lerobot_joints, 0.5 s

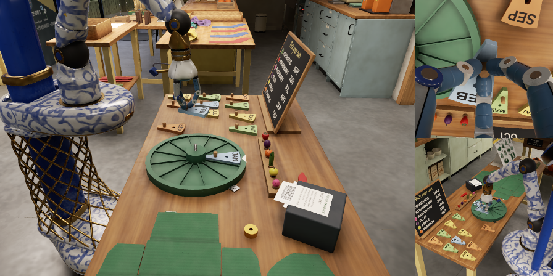R joints 13 19 14 114 -7 45 -75, 478 -10 131, 5 -1 -100, 17 99 0, 7, tips 0 -11 146, 10 6 146, -10 6 146. Torso joints 504. Base. Camera 824 -860 527, -26 83 -50, 95 30 0
{"j1.pos": 12.9, "j2.pos": 18.8, "j3.pos": 13.7, "j4.pos": 113.9, "j5.pos": -6.9, "j6.pos": 44.8, "j7.pos": -75.4, "grip.pos": 5, "thumb_x.pos": 0.0, "thumb_y.pos": -10.9, "thumb_z.pos": 145.7, "index_x.pos": 9.8, "index_y.pos": 5.9, "index_z.pos": 146.1, "middle_x.pos": -10.1, "middle_y.pos": 5.8, "middle_z.pos": 145.8, "t1.pos": 503.8, "forward.pos": 0.0, "left.pos": 0.0, "turn_left.pos": 0.0}

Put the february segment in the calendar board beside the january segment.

{"j1.pos": 19.4, "j2.pos": 34.8, "j3.pos": 8.4, "j4.pos": 87.4, "j5.pos": -6.3, "j6.pos": 52.5, "j7.pos": -76.6, "grip.pos": 0, "thumb_x.pos": 0.0, "thumb_y.pos": 1.9, "thumb_z.pos": 138.7, "index_x.pos": -8.5, "index_y.pos": -4.5, "index_z.pos": 133.9, "middle_x.pos": 7.8, "middle_y.pos": -3.9, "middle_z.pos": 134.5, "t1.pos": 503.8, "forward.pos": 0.2, "left.pos": -0.1, "turn_left.pos": 0.0}
